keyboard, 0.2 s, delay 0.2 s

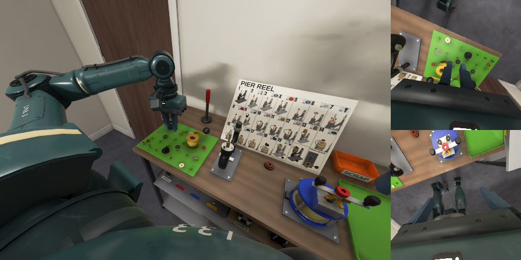R 296 164 52, 0 100 0, 80 0 -60, 110. L -86 305 380, 1 100 -2, -93 1 37, 19. Base. Head 37 40. Camera 481, 0 64 77, 100 0 0

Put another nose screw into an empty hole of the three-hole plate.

L> a39 f14 w16 q2
